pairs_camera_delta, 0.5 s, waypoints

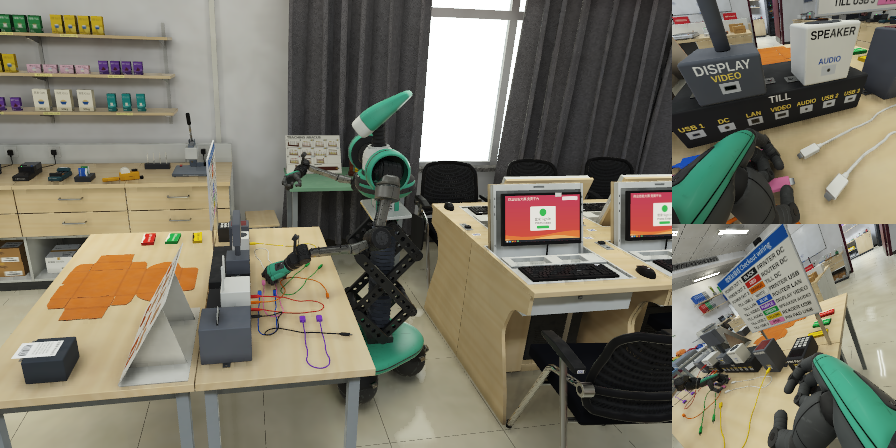R -225 -194 2560, 26 69 -67, -95 8 -29, 11, tips 17 28 107, 17 65 108, 6 43 74, -10 40 66, -21 39 59. L -256 231 2032, -12 62 78, 98 -5 19, 11, tips 17 -29 107, 17 -65 108, 7 -44 75, -10 -40 66, -22 -39 60. Base. Camera 934, 3 -94 -35

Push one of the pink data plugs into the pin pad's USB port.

R: position x=+0 y=+0 z=+0 grip=+1 thumb thumb_x=+0 thumb_y=+0 thumb_z=+0 index index_x=+0 index_y=+0 index_z=+0 middle middle_x=+0 middle_y=+0 middle_z=+0 ring ring_x=+0 ring_y=+0 ring_z=+0 little little_x=+0 little_y=+0 little_z=+0 | L: position x=-2 y=+2 z=-3 rotation rx=+0.0 ry=-1.2 rz=-0.3 grip=+1 thumb thumb_x=+0 thumb_y=+0 thumb_z=+0 index index_x=+0 index_y=-1 index_z=+0 middle middle_x=+0 middle_y=+0 middle_z=+0 ring ring_x=+0 ring_y=+0 ring_z=-1 little little_x=+1 little_y=+0 little_z=+0 | base forward=+0 left=+0 turn_left=+0.0
